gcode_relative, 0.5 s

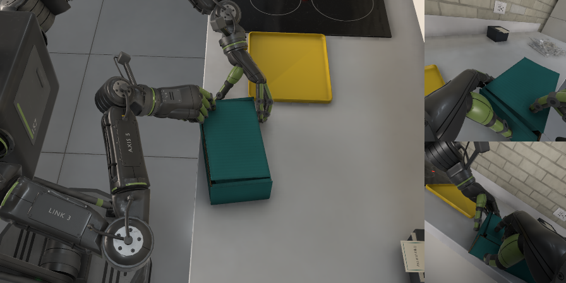R 440 48 83, 33 24 -91, 91 17 38, 33, tips 15 15 125, 15 83 125, 7 43 74, -10 40 66, -22 39 60. L 535 83 56, -27 -69 -67, -93 37 0, 96, tips 15 12 123, 21 -105 125, 4 -106 125, -13 -107 122, -28 -104 102. Base. Camera 506 -711 1023, -2 58 -81, 100 5 0

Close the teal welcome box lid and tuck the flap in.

T1 G91 G1 X-1.0 Y-0.6 Z-9.9 A0.0 B0.0 C0.0 S19.8
T1 M100 (index) 0.7 -4.6 -0.3
T2 G91 G1 X-0.5 Y-0.1 Z0.3
